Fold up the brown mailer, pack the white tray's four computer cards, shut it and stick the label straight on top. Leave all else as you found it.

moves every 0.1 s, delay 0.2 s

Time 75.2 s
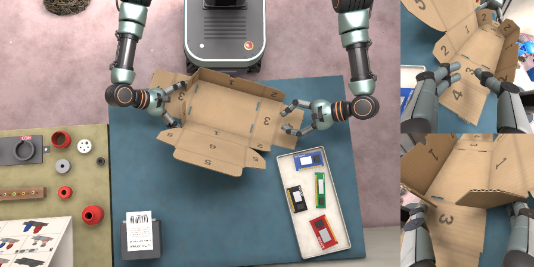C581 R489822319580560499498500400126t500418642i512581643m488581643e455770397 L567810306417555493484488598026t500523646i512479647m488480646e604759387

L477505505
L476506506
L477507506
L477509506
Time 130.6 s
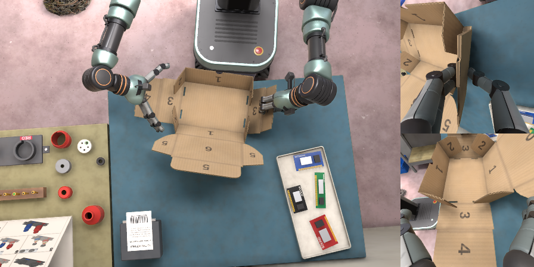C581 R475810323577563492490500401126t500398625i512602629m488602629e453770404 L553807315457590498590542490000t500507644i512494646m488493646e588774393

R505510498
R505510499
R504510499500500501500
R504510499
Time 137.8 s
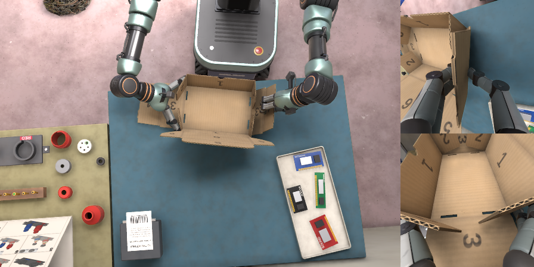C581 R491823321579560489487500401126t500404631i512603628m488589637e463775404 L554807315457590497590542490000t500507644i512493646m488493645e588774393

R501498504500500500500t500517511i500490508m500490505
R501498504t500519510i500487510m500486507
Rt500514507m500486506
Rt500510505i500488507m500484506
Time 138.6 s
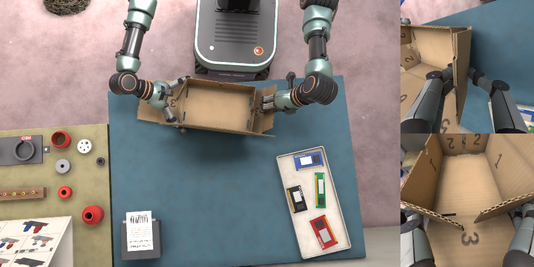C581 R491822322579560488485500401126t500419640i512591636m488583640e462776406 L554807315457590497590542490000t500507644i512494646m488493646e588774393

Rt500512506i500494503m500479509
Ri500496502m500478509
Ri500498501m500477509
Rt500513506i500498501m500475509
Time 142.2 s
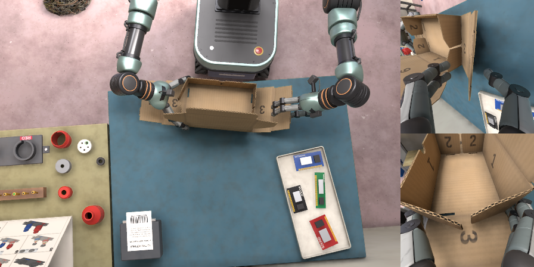C581 R491823322579560489486500401126t500416639i512581641m488579643e463776406 L563804312441580492580559492061t500540645i512461646m488461646e601777394

L468497504501501498500
L469504505503503496500
L474509504504503493500
L484507503503502494500
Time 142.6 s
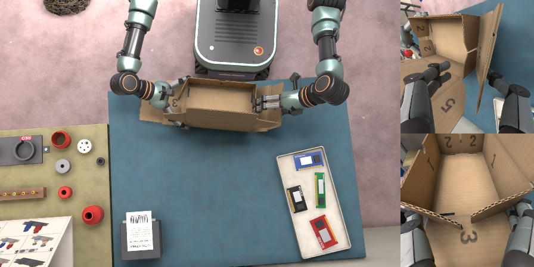C581 R491823322579560489486500401126t500416639i512581641m488579644e463776406 L548803313444583495583555492061t500540645i512461646m488461646e590775393

Ri500491504m500480506
hold
hold
hold
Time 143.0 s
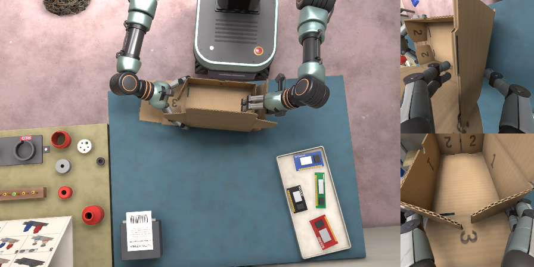C581 R491823322579560489486500401126t500416639i512581641m488579644e463776406 L544805314449586498586551491062t500540645i512461646m488461646e585772392

Ri500490504m500482506 Lt500499501
L501500500
hold
L501499500
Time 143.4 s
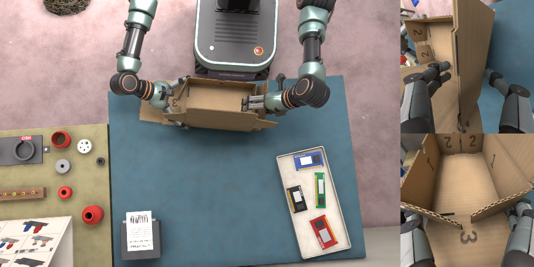C581 R491823322579560489486500401126t500416639i512580641m488579644e463776406 L544806313449586498586551492062t500540646i512461646m488461646e586772392

hold
hold
L511484504498498504500t500500499
L523470506497496508500
L534465507496495510500
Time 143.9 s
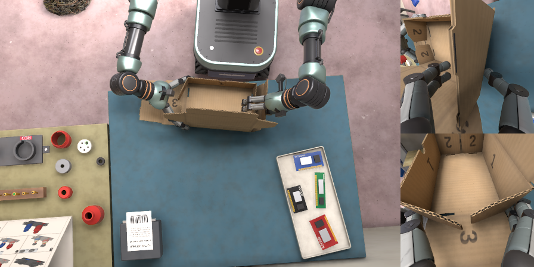C581 R491823322579560489486500401126t500415639i512580641m488579644e463776406 L545804313447585497585553492062t500540646i512461646m488461646e587773392

L540472505497495509500
L547484502498497507500
Rm500483505 L552496498499498505500
L551508497499499503500
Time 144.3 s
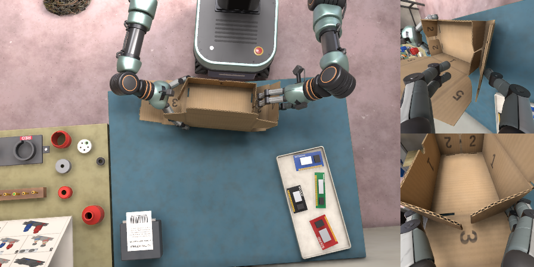C581 R492822322579560489486500401126t500415639i512580641m488579644e463776406 L561792315438578489578562494062t500540645i512461646m488461646e602778395

L544516497499499502500
L525528499499500500500
L504536501500500498500
L481530504502502497500
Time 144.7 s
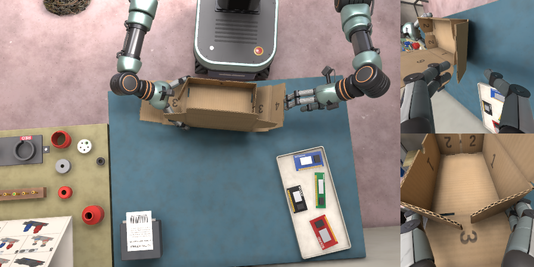C581 R492823322579560489486500401126t500415639i512580641m488579643e463776406 L577797314435575488576564495062t500540645i512461646m488461646e617778397

L467515505503503496500
Rm500484505 L463499504503503496500
L465489504502502497500
L467485503501501498500
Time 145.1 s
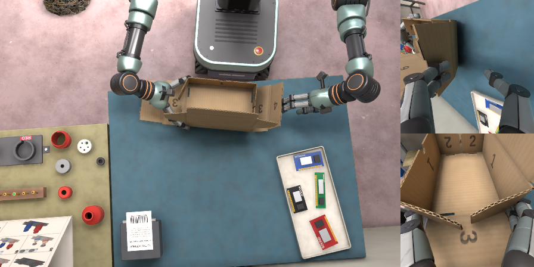C581 R491823322579560489486500401126t500415639i512580641m488579643e463776406 L567807315439579493579561494062t500540645i512461646m488461646e607779397

L469488504500500498500
L472492503500500499500i500499500
L474496503501501499500
L477499503502502498500i500497500
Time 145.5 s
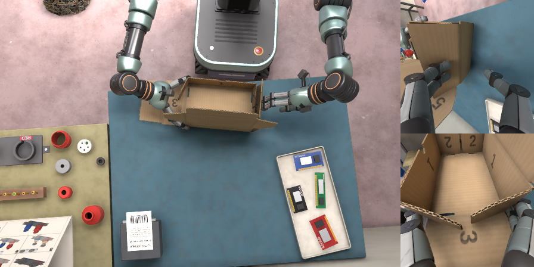C581 R491823322579560489486500401126t500415639i512580641m488579643e463776406 L556803316441580494581559494061t500540645i512463646m488461646e596778396

L480502503503502497500i500496501
L482507502503502495500
Rm500485505 L485509502503502494500i500495501
L491507502i500495501
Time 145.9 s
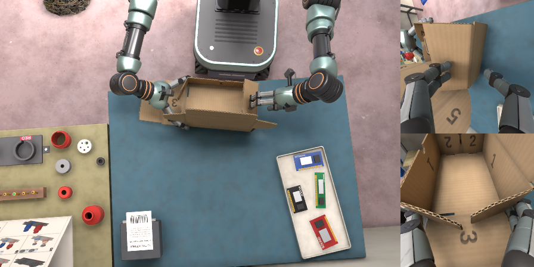C581 R491823322579560489486500401126t500415639i512581641m488579643e463776406 L546804316444583499583556494061t500540645i512463646m488461646e588775394

hold
hold
hold
L500504500502501498500t500496500i500503500m500504500
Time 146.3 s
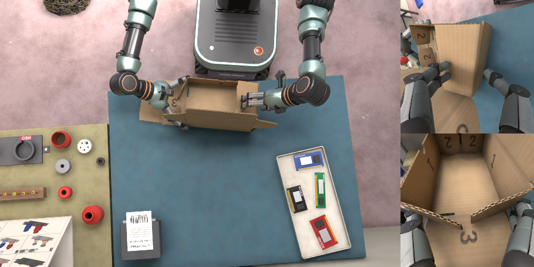C581 R491823322579560489487500401126t500415639i512581641m488579643e463776406 L544805316447585501585553494062t500540645i512460647m488461646e586774393

L499508500503502496500t500495500i500504500m500505500
L498509500503502495500t500495500m500505500
L499509500503502495500t500495500i500505499m500505500
Rm500486505 L500509500502501495500t500495500i500505499
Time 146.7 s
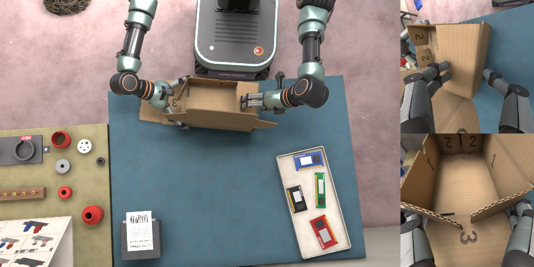C581 R491823322579560489486499401126t500416639i512581641m488579643e463776406 L543808316450586504586551494057t500537645i512461647m488463646e585772391

L500509500500501495500t500495500i500505500m500501500
L501509499499500495500t500495500i500505500m500499500
L502509499500500496500t500495500i500499500m500499500
L504509499500499496500t500495500i500499500
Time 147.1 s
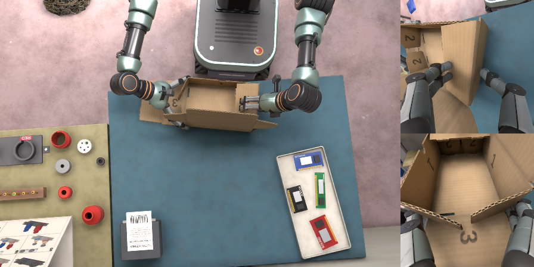C581 R491823322579560489486500401126t500416639i512581641m488579643e463776406 L543812316456589507589545493048t500531645i512466646m488465646e583770390

L504510499499500497500t500495500
L503511499499500498500t500495500
L503511500499499498500t500495500
L502511499499499498500t500495500
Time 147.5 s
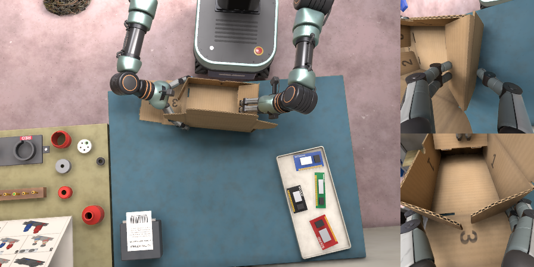C581 R491823322579560489486499401126t500416639i512581641m488579643e463776406 L544816315460591506591541493043t500524645i512465646m488464646e583769390

L502511500499500498500t500495500i500500501
L502511500499500498500t500496500
L502511500t500496500
L501507500t500496500i500501499
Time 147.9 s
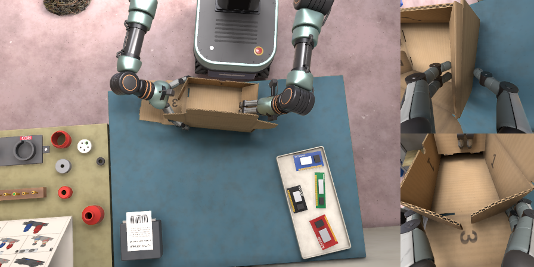C581 R491823322579560489486499401126t500416639i512581641m488579643e463777406 L545820314462592505592538493039t500519645i512463647m488463646e583770390

Lt500496500i500501499m500501500
Lt500496500m500501500
Lt500496500
Rt500513506i500489505m500487505 Lt500495498i500505500m500505500
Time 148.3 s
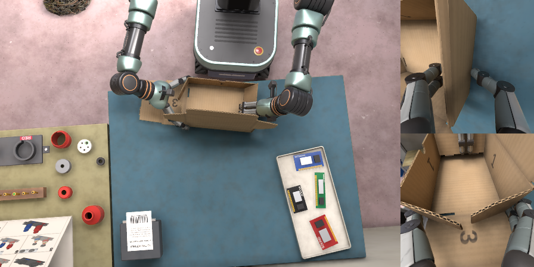C581 R491823322579560489486500401126t500416639i512581641m488579643e463777406 L545823314463593505592538493034t500513645i512463646m488463646e583770390

Lt500484492i500516498m500516498
Lt500474484i500525494m500525494
Lt500473483i500524493m500524493
Lt500474485i500522494m500522494
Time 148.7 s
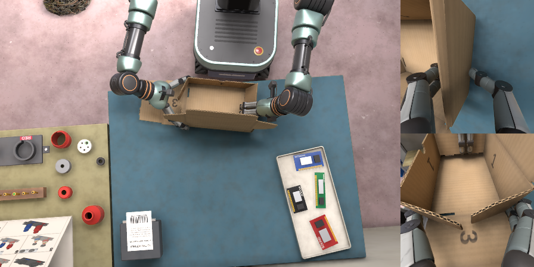C581 R491823322579560489486500401126t500416639i512581641m488580643e463776406 L545823314463593505593537494019t500507643i512471646m488471646e583770390

Lt500478488i500515496
Lt500478488i500512497
Lt500477487
R503500501 Li500512496
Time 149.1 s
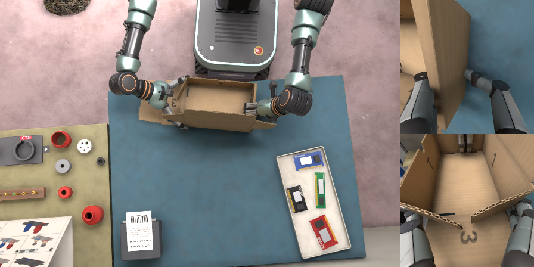C581 R491822322579560489486500401126t500416639i512581641m488580643e462776406 L546824314465593505593535494004t500502642i512481644m488480644e583770390

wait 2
Rt500506503i500494503m500494502
Rt500499500i500500501m500500501
Rt500498499i500501499m500502499
Rt500498498i500502498m500502498
Rt500497497i500503497m500503497
Rt500495495i500508495m500511492
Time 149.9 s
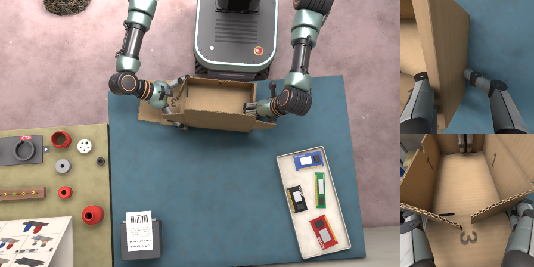C581 R491822322579560489486500401126t500412637i512584639m488582642e463776406 L545824314465594505593535494004t500501642i512480644m488480644e583770390

Rt500493495i500510494 Lt500479486i500514495m500515495
Rt500494496i500510495 Lt500477486i500518494m500518494
Rt500498499i500504499
Rt500501501i500500501
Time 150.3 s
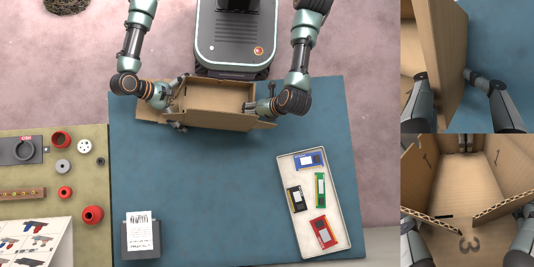C581 R491823322579560489486500401126t500405632i512593634m488591635e463776405 L545823314463593505593537493003t500500642i512479645m488479645e583770390

R497496502i500497501 Li500520493m500520493
R490491503
R484488504
R482486504
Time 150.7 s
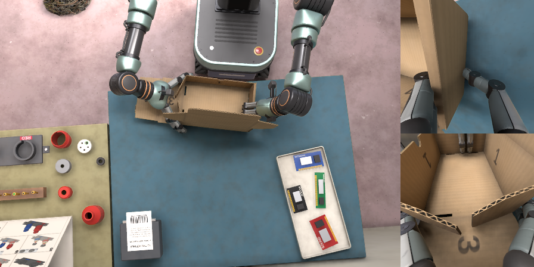C581 R490821322579560489486500401126t500406633i512592634m488592634e462776406 L545823314463593505593537493003t500499643i512479645m488479645e583770390

R486489503
R494494502
R500497501
hold
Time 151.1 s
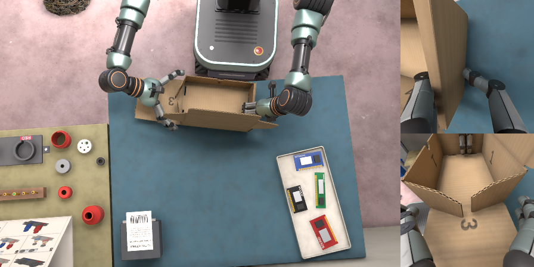C581 R484818323579560489486500401126t500406633i512592635m488592634e458775406 L545823314463593505593537493003t500499643i512479645m488479645e583770390

hold
hold
R501493505t500503503i500496504m500495504
R501486508t500511508i500488509m500488509
R501482510t500511508m500488508 L501500502499500501500
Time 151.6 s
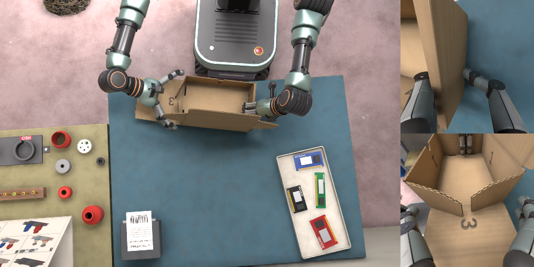C581 R484817323579560489486500401126t500407633i512592635m488592635e458775407 L545823314463593505593537493003t500499643i512479645m488479645e583770390

R501482511t500512508i500486508m500487508 L501501502499499502500
R501482510t500511507i500486506m500487506 L501501501499499503500
R502483510t500511505i500487504m500488504 L501501501499499503500
R503483509t500510503i500490502m500489502 L501501501499500502500
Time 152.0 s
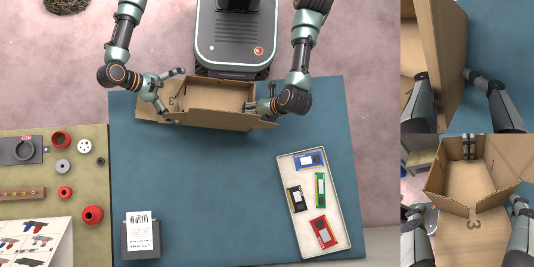C581 R484810327579560489486500401126t500420643i512577645m488577645e455777411 L545824314461592504592539494003t500499643i512479645m488478645e583771390

R504483510t500507501i500487501m500487501
R506483509500499499500t500505500i500488500m500488500
R509485509501498498500t500506500i500488500m500489500
R512487508t500509500i500489500m500489500
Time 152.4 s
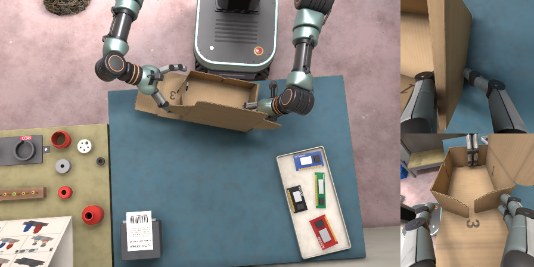C581 R485804330579560489486500401116t500431646i512564647m488563647e453778415 L545824314460592503591540493003t500499643i512480645m488478645e584771391

R515489506500498498500t500509500i500488500m500489500
R517491505500498498500t500509499i500488500m500489500
R518493504501497498500t500508499i500488500m500489500
R519495504501497498500t500508500i500488500m500489500
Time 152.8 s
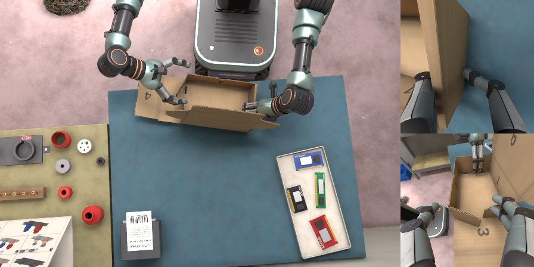C581 R490799333581558491489501401092t500440646i512550647m488550647e455779415 L545824314460592503591540494003t500499643i512479645m488479645e584771391

R519496502501498497500t500509500i500488500m500488500
R519497502500498497500t500510500i500488500m500488500
R518498502500497498500t500510500i500488500m500488500 Lt500479486i500519492m500521492
R519498502501497498500t500510500i500488500m500488500
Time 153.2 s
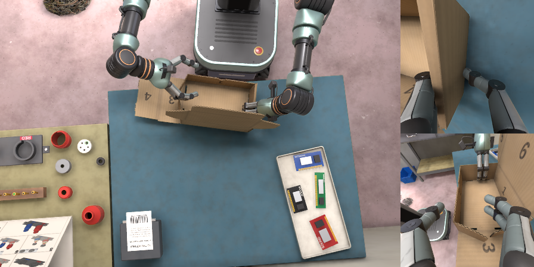C581 R498798334583555495493503400065t500452646i512534647m488535647e460781414 L545824314460592503591540494003t500499643i512479645m488479645e584771391

R519498502501498498500t500511500i500488500m500487500
R519498502501498498500t500512500i500495500m500494500
R519498502500497497500t500512500i500494500m500494500
R519498502500497497500t500513500
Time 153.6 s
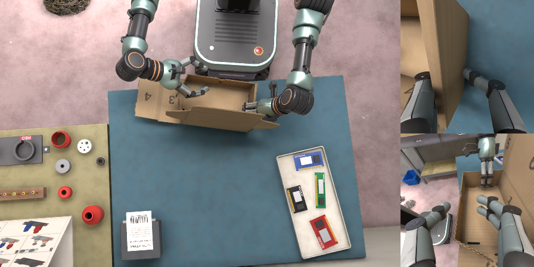C581 R505797334585553499496504400042t500463646i512522647m488522647e465782413 L545824314460592503591540494003t500499643i512479645m488479645e584771391

R519498502501498497500i500499500m500499500
R519498502501498498500t500508498i500493498m500492498
R519498502500498498500t500504500i500499500m500499500
R519498502500497498500t500506498i500495498m500495498
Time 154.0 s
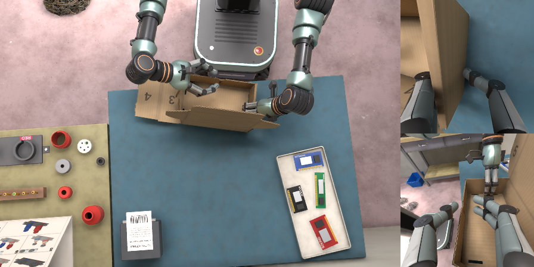C581 R513797335587549503500505400023t500478645i512518647m488518647e470782411 L545824314460592503591540494003t500499643i512479645m488479645e584771391

R518498502501498498500t500513496i500492497m500492497
R511498502t500500501i500502500m500502500
Ri500505502
Rt500494502
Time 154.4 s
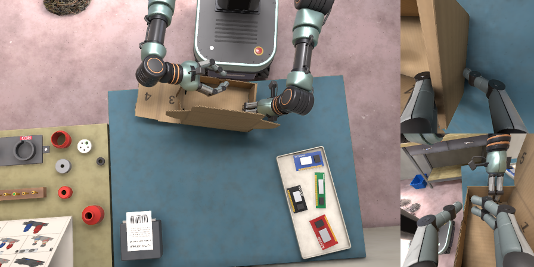C581 R520796335588547505503506400007t500487643i512512644m488512645e475783410 L545824314460592503591540494003t500499643i512479645m488479645e584771391

R500499501i500503501m500503501
Rt500499500
hold
R510500500500500499500 Lt500484491i500516494m500517494
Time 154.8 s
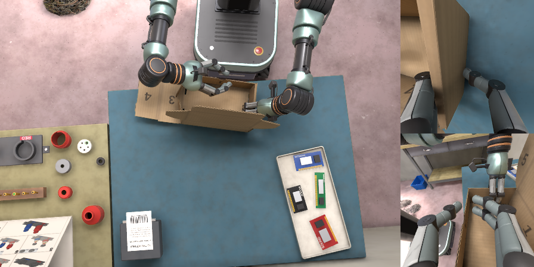C581 R520796335588547505503506400019t500481645i512518647m488517646e475783410 L545824314460592503591540494003t500499643i512479645m488479645e584771391

R526502497499501498500 Lt500489494i500512495m500513495
R539504495499502498500 Lt500491496i500510496m500510496
R543504495500502498500 Lt500493497i500508497m500509497
R538505496500502498500 Lt500494498i500507498m500507498
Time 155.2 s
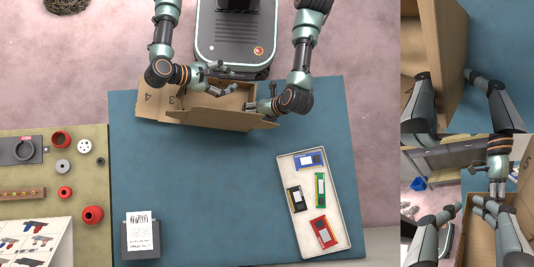C581 R529798334589545504502505400019t500481645i512518647m488517646e482783410 L545824314460592503591540494004t500500643i512479645m488479645e584771391

R529506497 Lt500495498i500506498
R518506499 Lt500495498i500505498m500506498
Lm500506498
Lm500505498
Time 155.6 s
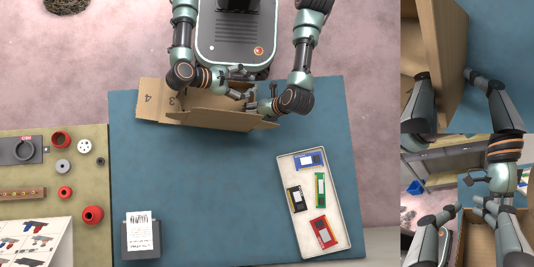C581 R542800332590543502500505400019t500481645i512518647m488517646e491783410 L545824314460592503591540494005t500501644i512478645m488478646e584771391

R500499501 Lt500496498
Li500505498
Lt500494498i500507498m500507498
hold
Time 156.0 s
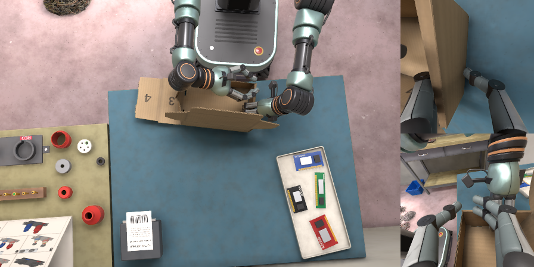C581 R542801332590543502500505400019t500481645i512518647m488517646e491783410 L545824314460592503591540494006t500501644i512478645m488478646e584771391

L500498502
Lt500495498
hold
hold
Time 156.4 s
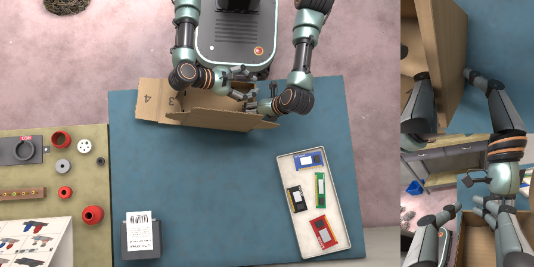C581 R542800332590543502500505400019t500481645i512518647m488517646e491783410 L545824314460592503591540494005t500500644i512478646m488478646e584771391

R503503501
R506508501
R505509501
R502506501
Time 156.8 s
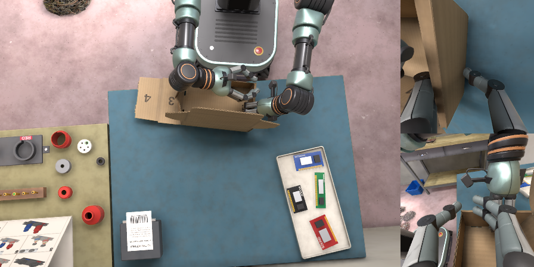C581 R543802332590543502500506400019t500481645i512518647m488517646e492783410 L545824314460592503591540494005t500500644i512478646m488478646e584771391

R498505501
R496507502
R495509502m500502501
R495511503
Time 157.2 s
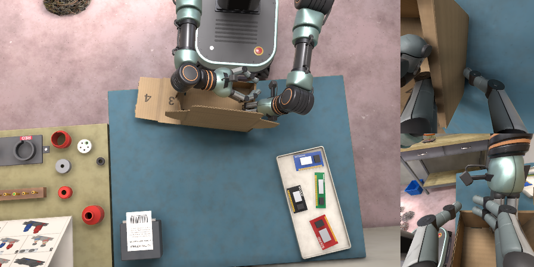C581 R543804332590543502500504400019t500481645i512518647m488516646e492783410 L545824314460592503591540494005t500500645i512478646m488478646e584771391

R496513503m500503502
R497515503m500504502
R498515503
Rm500506502
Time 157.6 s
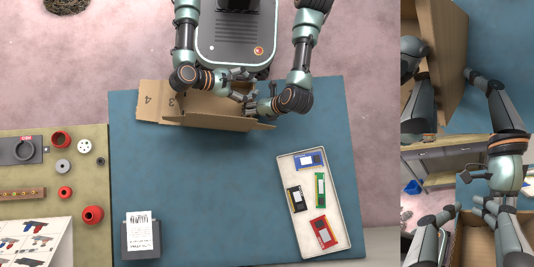C581 R542804331591542501500503400018t500481645i512518647m488515645e491783410 L545824314461592503592539494006t500501645i512478646m488478646e583771391

Rm500506503
Rm500507503
Rm500508504 Lt500496498i500505498m500505498
Lt500499499i500502499m500502499
Rm500509504 Lt500501500i500499500m500499500
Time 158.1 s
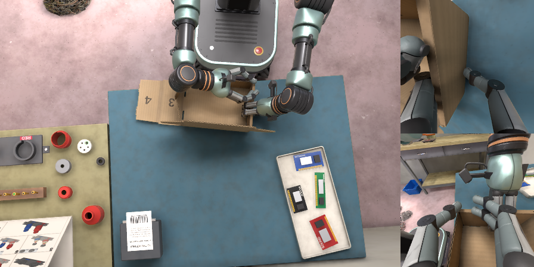C581 R542804331591542501500502400018t500481645i512518647m488515645e491783410 L545824314461592503592540494006t500501645i512478646m488478646e583771391

Rm500510504 Lt500502500i500498500m500498500
Lt500503500i500497500m500496500
Rm500511504 Lt500503500i500496500m500496500
Rm500511505 Lt500503500m500498500
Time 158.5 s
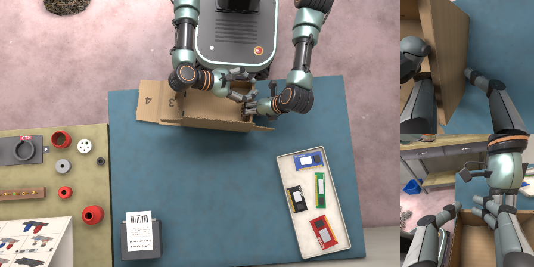C581 R542804332591542501500502400018t500481645i512518647m488515645e491783410 L545824315460592503591540493010t500503645i512476646m488476646e584771391

Rm500512505 Lt500507500m500501500
Lt500513500i500501500m500503500
Rm500512505 Lt500515500i500503500m500505500
Rm500513505 Lt500514501i500505500m500506500
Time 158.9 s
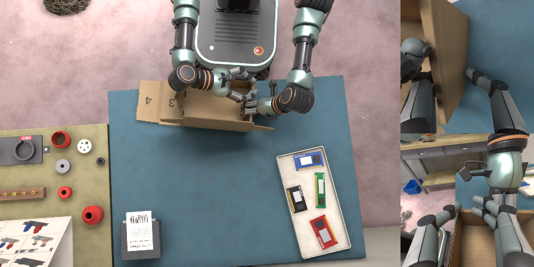C581 R542804332591542501500502400019t500481645i512518647m488516646e491783410 L545824315460591503591540493018t500509644i512473646m488474646e584771391

Lt500513501i500507500m500506500
Rm500513504 Lt500511502i500507500m500506500
Rm500513504 Lt500510503m500505500
Rm500514504 Lm500505500
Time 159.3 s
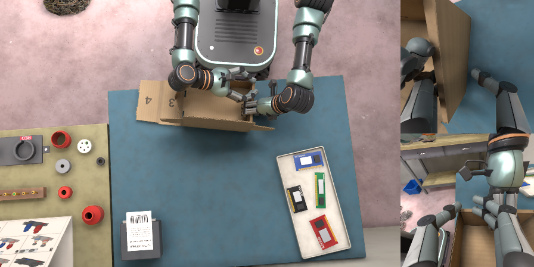C581 R541804332591542501500502400019t500481645i512518647m488516646e491783410 L544823315460591503591541493021t500518643i512480646m488480647e584771391

Lt500509504i500503500
Li500503500m500504499
Rm500514504 Lt500508504i500503500
Rm500515504 Li500503499m500504498
R500513501 Lt500512503i500501499m500501498
R500508501 Lt500513503i500500499
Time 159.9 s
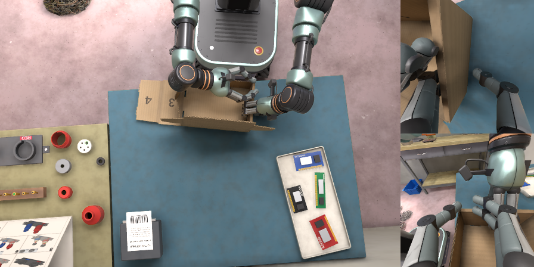C581 R542804332591542501500502400019t500481645i512518647m488517647e491783410 L544822315460591503591540493021t500519645i512481647m488481647e584771391

R499502501 Lm500501499
R497496501 Lt500514503i500500499m500501499
R493489501 Lt500515503i500499500m500499500
R483483502501500502500m500505500
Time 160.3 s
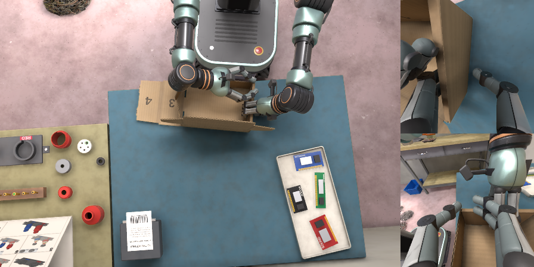C581 R541804332590543502500504400024t500481645i512518647m488526650e490783410 L544823315460591503591540493021t500519644i512481646m488481646e583771391

R475481504501500503500m500492497 Lt500516504i500498501m500498501
R480487504500500503500m500488497 Lt500516504
Rm500489497 Lt500517504
hold
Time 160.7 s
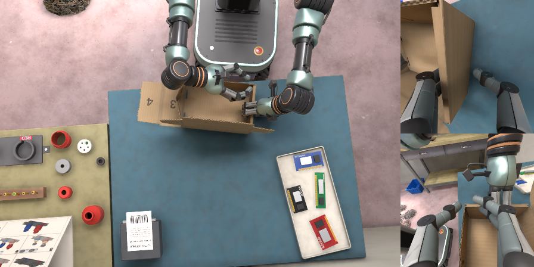C581 R533798333589546502500506400024t500481645i512518647m488526649e485784410 L544822314460591503591541493023t500520644i512479646m488479646e583771391

hold
hold
Lt500517504
R501500499
